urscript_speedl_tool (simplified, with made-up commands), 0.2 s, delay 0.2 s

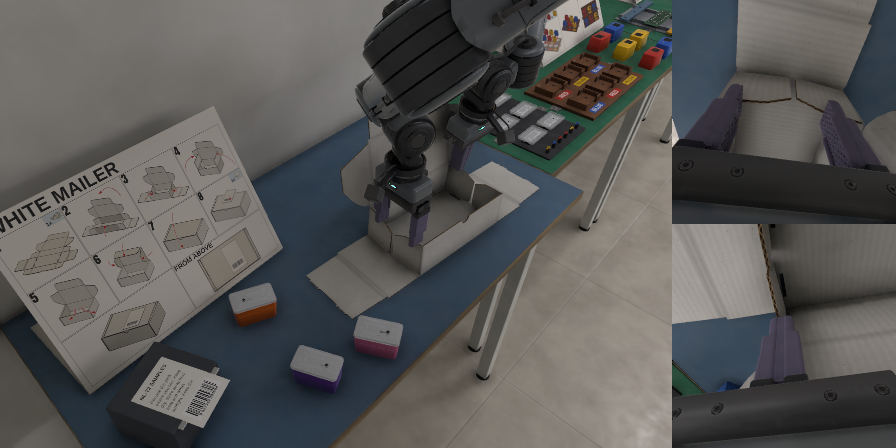R 256 675 914, -9 99 9, -75 -1 -66, 0. L 115 676 720, 0 100 -1, -65 1 76, 76. Base. Camera 1563, 0 68 73, 100 0 0

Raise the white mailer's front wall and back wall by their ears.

right: speedl(in_tool([0.050, -0.086, -0.160, 0.03, 0.13, 0.04]), a=5)
right: rq_move(255)
left: speedl(in_tool([0.000, 0.000, 0.000, 0.00, 0.00, 0.00]), a=5)
left: rq_move(49)
set_base([0.000, 0.000, 0.00])
